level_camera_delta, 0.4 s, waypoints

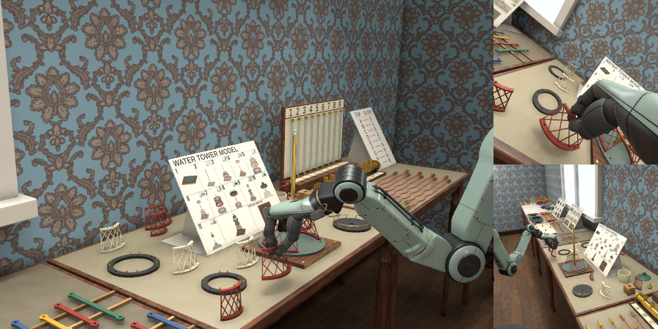R 81 489 1216, -20 97 15, -77 -25 58, 0, tips 19 50 148, 30 64 150, 7 63 149, -14 51 68. Base. Camera 1348, 0 22 98, 100 -1 0

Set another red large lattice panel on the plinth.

R550496578502499497500t502515495i499493497m500492496r500501500 B500500500
